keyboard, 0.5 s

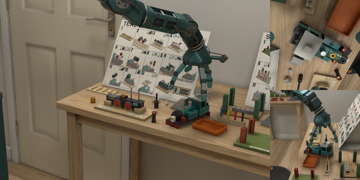R 220 522 1497, -1 100 -1, -73 -1 -69, 148, tips 0 -84 153, 72 42 153, -73 42 153. Base. Camera 1433, 1 33 94, 100 -2 0

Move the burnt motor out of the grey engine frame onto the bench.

> a15 r1 w3 q5 x11 thumb 0 9 0 index -8 -5 0 middle 8 -6 0
